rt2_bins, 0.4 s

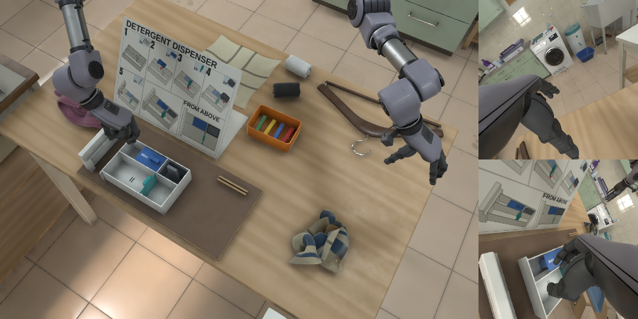R 262 -527 137, 22 -18 -96, 27 96 -11, 37, tips 15 21 124, 23 73 125, 5 72 125, -11 40 66, -27 38 60. L 590 189 224, 4 -4 -100, -62 -79 1, 96, tips 15 12 123, 26 -105 124, 5 -106 125, -16 -106 122, -40 -102 103. Base. Camera 1004 -354 1179, -49 12 -86, 23 97 0

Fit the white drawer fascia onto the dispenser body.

0 107 104 128 144 144 77 158 128 128 128 128 128 128 128 128 128 128 128 128 128 128 128 128 128 128 128 128 128 0 128 128 128 128 128 128 128 128 128 128 128 128 128 128 128 128 128 128
